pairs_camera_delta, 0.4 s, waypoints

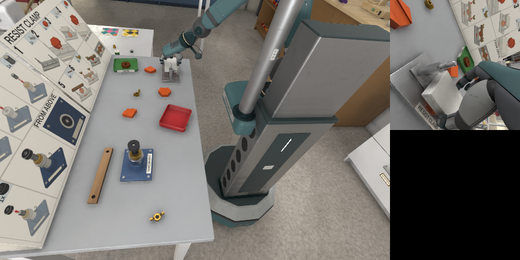R -117 -318 912, -15 30 94, -99 2 -17, 35, tips 15 13 124, 15 81 125, 6 45 63. Base. Camera 539, 11 -65 -75

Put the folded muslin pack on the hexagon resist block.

position x=+0 y=+0 z=+0 grip=+10 thumb thumb_x=+0 thumb_y=-8 thumb_z=+0 index index_x=+0 index_y=+7 index_z=+0 middle middle_x=+0 middle_y=-1 middle_z=+5 | base forward=+0 left=+0 turn_left=+0.0
